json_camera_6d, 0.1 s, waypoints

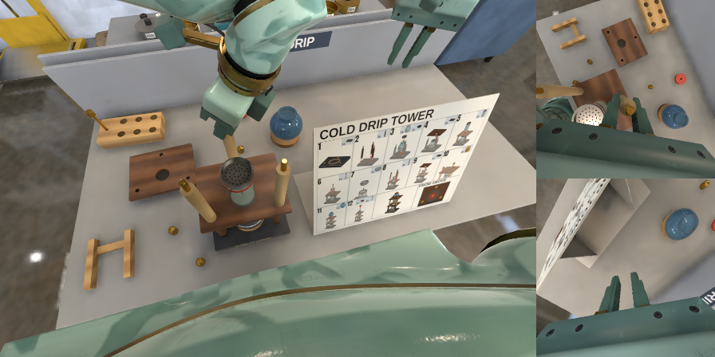R 280 -255 441, 0 46 89, -93 -33 16, 19. L -74 -91 356, -38 28 88, 38 -82 42, 21. Base. Camera 1295, 0 -46 -89
{"right": {"position": [0.280, -0.255, 0.441], "rotation": [-0.366, 0.826, -0.428, -0.931, -0.328, 0.164], "gripper": 0.019}, "left": {"position": [-0.074, -0.091, 0.356], "rotation": [-0.844, -0.495, -0.205, 0.379, -0.822, 0.425], "gripper": 0.021}, "base": [0.000, 0.000, 0.000]}

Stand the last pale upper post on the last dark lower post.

{"right": {"position": [0.279, -0.254, 0.440], "rotation": [-0.368, 0.824, -0.431, -0.930, -0.329, 0.165], "gripper": 0.019}, "left": {"position": [-0.074, -0.088, 0.361], "rotation": [-0.847, -0.492, -0.199, 0.378, -0.822, 0.425], "gripper": 0.000}, "base": [0.000, 0.000, 0.001]}
